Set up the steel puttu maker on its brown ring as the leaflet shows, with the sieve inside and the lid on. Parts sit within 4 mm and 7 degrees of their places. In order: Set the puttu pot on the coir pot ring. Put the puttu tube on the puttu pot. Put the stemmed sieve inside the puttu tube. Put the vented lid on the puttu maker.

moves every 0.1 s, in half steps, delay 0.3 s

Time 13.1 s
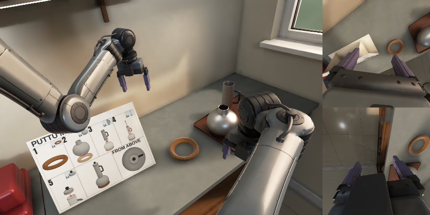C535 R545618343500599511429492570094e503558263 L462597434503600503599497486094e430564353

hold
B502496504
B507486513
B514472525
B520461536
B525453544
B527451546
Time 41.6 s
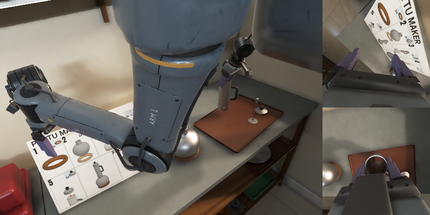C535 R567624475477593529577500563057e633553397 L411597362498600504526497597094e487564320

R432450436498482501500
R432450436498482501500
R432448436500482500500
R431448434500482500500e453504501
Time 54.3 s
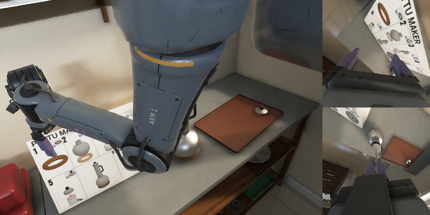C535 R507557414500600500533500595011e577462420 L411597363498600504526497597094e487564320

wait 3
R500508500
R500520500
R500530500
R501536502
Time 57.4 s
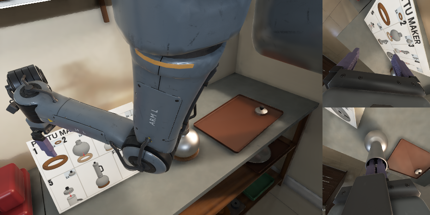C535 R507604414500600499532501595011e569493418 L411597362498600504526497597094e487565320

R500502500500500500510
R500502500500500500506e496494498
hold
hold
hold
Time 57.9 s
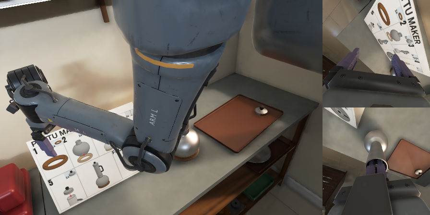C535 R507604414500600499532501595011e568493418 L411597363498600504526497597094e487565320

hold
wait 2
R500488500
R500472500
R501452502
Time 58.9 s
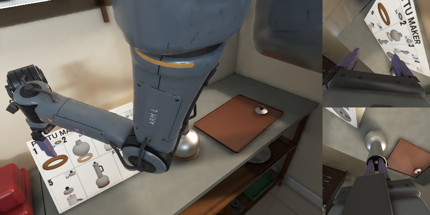C535 R507599414500600500532501595017e569489419 L411597362498600504526497597094e487565320

R546500521505510504540e545488524
R561526530508514509540e571512536
R572544533509518515540e587520538
R577550537512520519527
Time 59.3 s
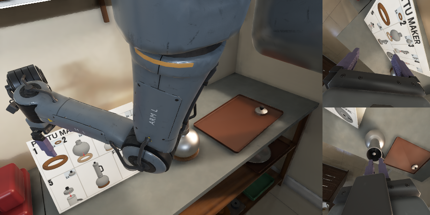C535 R510587415499600500535500594017e575481422 L411597363498600504526497597094e487564320

R576550540514520522500
R578552539514518522500
R581550539513518518500e611550512
R581548539513520513500e606548505
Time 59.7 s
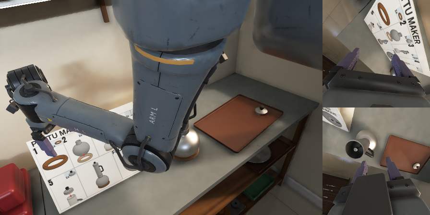C535 R525595423489599508547498588062e593484430 L411597363498600504526497597094e487564320

R582550538509520511500e602550494
R582550538506520506500e589544488
R584552537503520501500e573536485
R583552536500518500500e570538480
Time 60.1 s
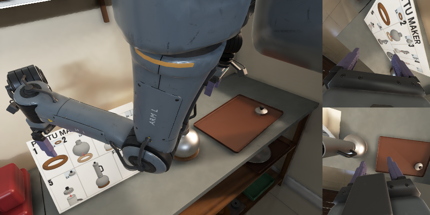C535 R543606432478595521560496580062e616494433 L411597362498600504526497597094e487565320

R584552537500520500500
R584550537501520502500
R583550536501520502500
R585552535500520500500
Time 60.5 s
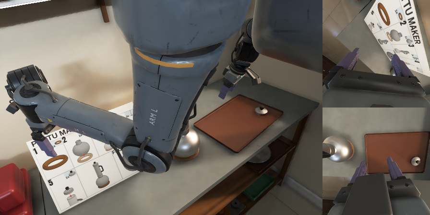C535 R561618440479594526571496570062e634503430 L411597362498600504526497597094e487565320

R583552536500520500500e541528475
R584550537501520502500e535528476
R585550535499520503500
R583550536499520503500
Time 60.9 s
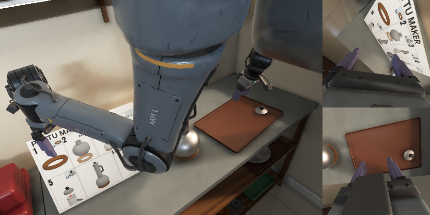C535 R580629448483594529581496558062e645508425 L411597362498600504526497597094e487565320

R583550536499520503500
R580550535499518503500e504522488
R579546533501518502500e499522491
R566538527501516502500
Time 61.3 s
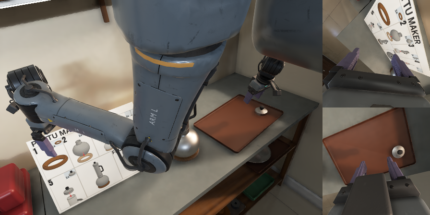C535 R599641457487594531590498544062e652514420 L411597363498600504526497597094e487564320

R553532521498512501500
R536522516498508501500
R520512509501506502500
R509506504
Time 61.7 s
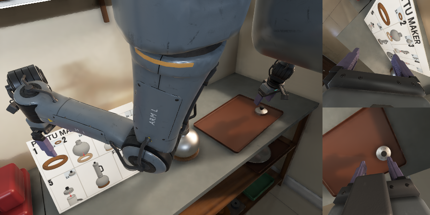C535 R616651464490594533595499532062e652519418 L411597362498600504526497597094e487564320

hold
hold
hold
hold
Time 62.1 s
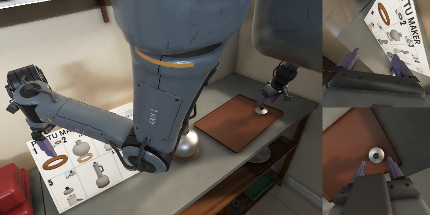C535 R622655466490594533596500528062e652522416 L411597362498600504526497597094e487564320

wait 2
R499506503500500500480
R499516506
R496528509
R494538513
R494540513
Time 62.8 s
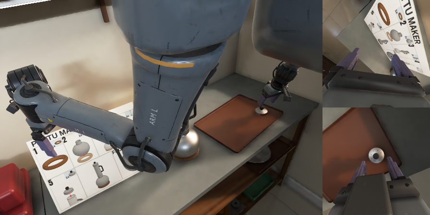C535 R621655467490594533596500528062e651522416 L411597363498600504526497597094e487564320

R496536512
R499526510
R497516507
R499508503
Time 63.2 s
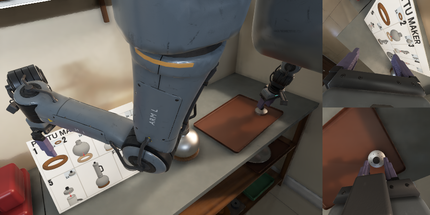C535 R620663469490594533596500528042e644530415 L411597362498600504526497597094e487564320

hold
hold
R500500500500500500467
hold
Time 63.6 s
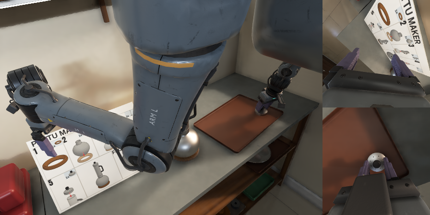C535 R620667470490594533596500528042e640535414 L411597362498600504526497597094e487564320

hold
hold
hold
hold
hold
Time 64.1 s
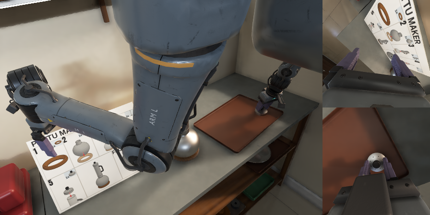C535 R620667471490594533596500528032e640535414 L411597362498600504526497597094e487564320

hold
R500486500
R497472499
R485460495500496500500e523458521
R463452483500490500500
